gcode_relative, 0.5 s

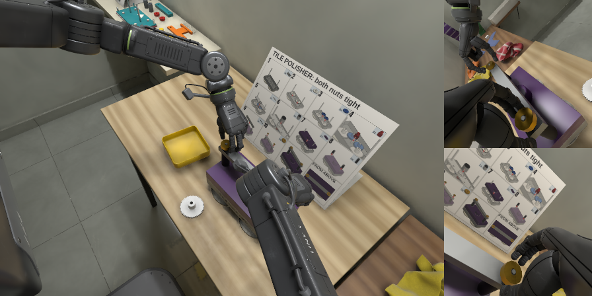R 506 -100 171, 4 1 -100, 99 -10 4, 36, tips 12 15 105, 20 64 106, 5 64 105, -8 34 55, -18 33 49. L 504 115 167, -1 3 -100, 9 100 3, 36, tips 13 -14 104, 20 -64 106, 5 -64 105, -8 -34 56, -18 -33 50. Base. Camera 213 -239 724, 38 49 -79, 80 -60 0

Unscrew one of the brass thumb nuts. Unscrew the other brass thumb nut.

T1 G91 G1 X-0.1 Y-0.9 Z0.0 A-0.1 B-0.3 C-0.6 S35.8
T2 G91 G1 X-0.3 Y-2.2 Z1.0 A-0.3 B0.0 C-13.8 S36.5
T2 M100 (middle) 0.2 -1.4 0.0
M100 (base) -0.3 0.0 0.0
